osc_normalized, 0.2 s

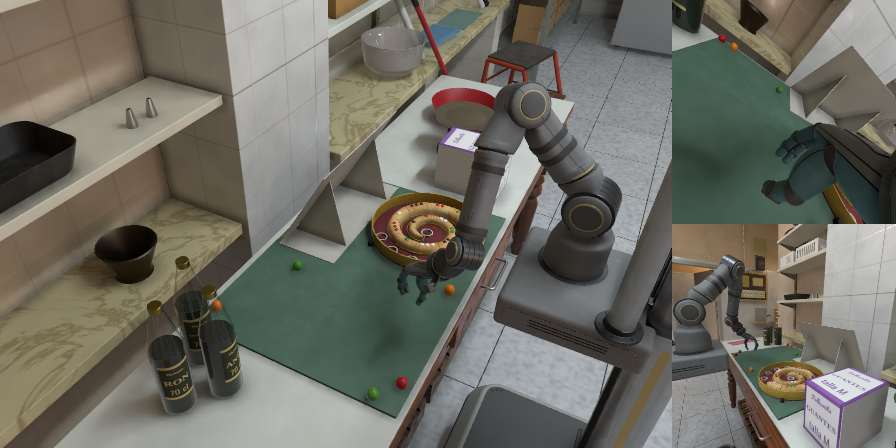R 361 191 99, 3 7 -100, 91 -41 0, 33, tips 13 17 104, 20 63 105, 5 63 105. Base. Camera 39 1113 1045, 39 -69 -61, -87 -49 0

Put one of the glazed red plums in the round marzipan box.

[-0.126, 0.324, -0.036, -0.038, 0.007, 0.445, 0.16, 0.000, 0.000, 0.000, 0.000, 0.000, 0.000, 0.000, 0.000, 0.000, 0.000, 0.000, 0.000]
